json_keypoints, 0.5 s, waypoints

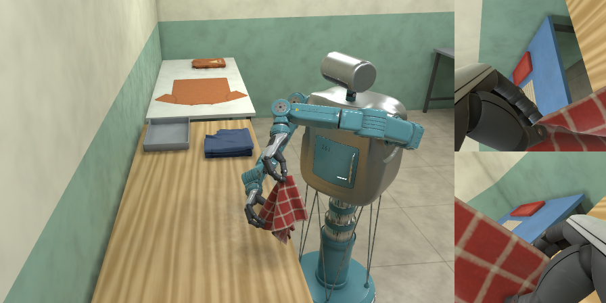R 582 14 203, 7 96 -25, 100 -8 0, 49, tips 15 15 124, 21 79 125, 4 80 125. L 585 66 392, 5 61 -79, -100 7 0, 0, tips 16 -38 123, 20 -54 125, 4 -53 124. Base. Camera 1413 667 1018, -62 -63 -46, -71 71 -2
{"right": {"points": [573.2, -101.4, 233.1, 547.6, 17.1, 202.8, 616.7, 11.7, 202.8], "thumb": [15.4, 15.0, 124.5], "index": [21.0, 79.1, 125.2], "middle": [3.9, 79.6, 125.3]}, "left": {"points": [579.3, -7.8, 486.8, 574.8, 66.4, 392.0, 595.1, 64.8, 392.0], "thumb": [16.2, -38.3, 123.1], "index": [20.4, -53.8, 124.6], "middle": [3.7, -53.5, 124.4]}, "base": [0.0, 0.0, 0.000]}

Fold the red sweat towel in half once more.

{"right": {"points": [595.6, -100.2, 232.4, 549.8, 12.5, 203.6, 619.3, 18.4, 200.9], "thumb": [15.5, 14.9, 124.5], "index": [20.9, 78.8, 125.2], "middle": [4.0, 78.9, 125.2]}, "left": {"points": [579.3, -7.8, 487.0, 574.9, 66.3, 392.1, 594.8, 64.8, 392.2], "thumb": [16.5, -48.6, 119.5], "index": [20.0, -45.6, 121.4], "middle": [4.0, -50.7, 123.2]}, "base": [0.1, 0.2, 0.000]}
